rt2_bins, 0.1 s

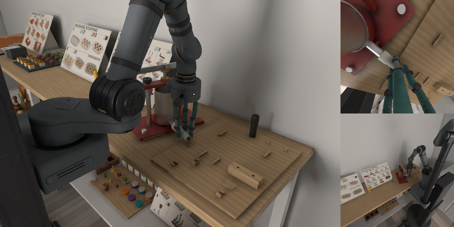R 452 -79 42, 1 0 -100, 94 -33 1, 35. Base. Camera -152 -612 546, 62 62 -47, 71 -71 0

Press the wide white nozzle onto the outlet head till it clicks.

0 128 128 128 128 128 128 255 128 128 128
